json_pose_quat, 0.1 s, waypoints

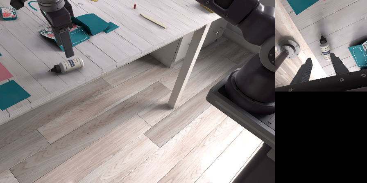R 606 155 111, -5 -25 -97, 98 -22 0, 52. Camera 35 573 614, 41 -61 -67, -71 -68 18
{"arm": {"position": [0.606, 0.155, 0.111], "rotation": [0.081, 0.774, 0.621, -0.098], "gripper": 0.052}}

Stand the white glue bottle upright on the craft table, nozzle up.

{"arm": {"position": [0.620, 0.148, 0.091], "rotation": [0.084, 0.757, 0.641, -0.100]}}
